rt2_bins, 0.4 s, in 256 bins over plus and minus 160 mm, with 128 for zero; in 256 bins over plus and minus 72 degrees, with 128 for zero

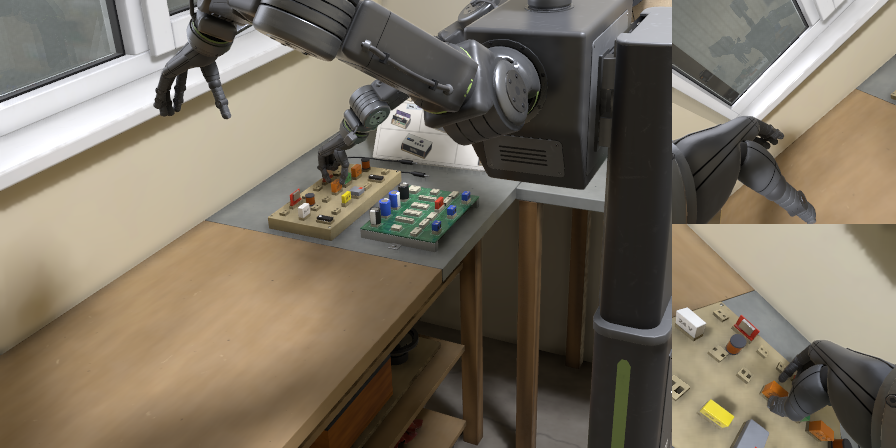R 613 -264 64, -1 0 -100, 100 -1 -1, 12, tips 12 22 104, 13 56 105, 5 37 63, -8 34 55, -18 33 50. L 503 266 416, 0 0 -100, -100 0 0, 81, tips 13 10 103, 18 -89 104, 3 -90 105, -11 -90 102, -24 -88 86. Base. Camera -308 1170 796, 49 -75 -44, -86 -51 -9

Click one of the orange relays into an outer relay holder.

0 128 128 126 128 128 128 218 128 128 128 128 128 128 128 128 128 128 128 128 128 128 128 128 128 128 128 128 128 0 128 128 128 128 128 128 128 128 128 128 128 128 128 128 128 128 128 128
